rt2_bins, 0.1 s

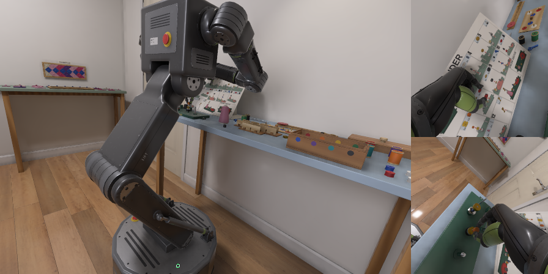R 279 207 880, 4 0 -100, 1 100 0, 2, tips 15 35 124, 16 59 125, 7 45 63, -10 43 56, -22 42 51. L 484 263 995, 1 0 -100, -77 64 -1, 13, tips 15 -27 124, 15 -67 125, 6 -44 74, -10 -41 66, -21 -40 60. Base. Camera -481 -637 1005, 71 64 -28, 69 -72 9

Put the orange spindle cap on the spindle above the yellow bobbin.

0 128 128 127 128 128 128 255 128 128 128 128 128 128 128 128 128 128 128 128 128 128 128 128 128 128 128 128 128 222 128 128 128 128 128 128 128 128 128 128 128 128 128 128 128 128 128 128
